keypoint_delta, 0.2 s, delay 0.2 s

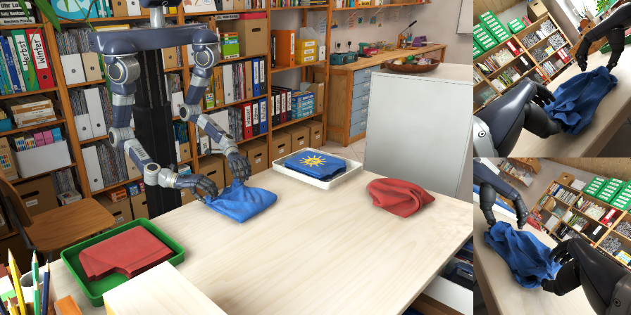R -137 669 1235, 61 79 -12, 77 -62 -16, 45, tips 15 17 125, 21 77 126, 4 77 126, -13 77 122, -27 79 109. L -23 669 1361, 19 79 -59, -24 61 75, 45, tips 15 -17 124, 21 -77 126, 4 -77 125, -12 -78 122, -27 -79 109. Base. Camera 717, -2 38 92, 100 5 0

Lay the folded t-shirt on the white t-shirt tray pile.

R483495505503497500496502501t500499500i500501500m500500499r500500500l500500500 L493495517500497496498503502t500501500i500499500m500500499r500500500l500500500 B500500500
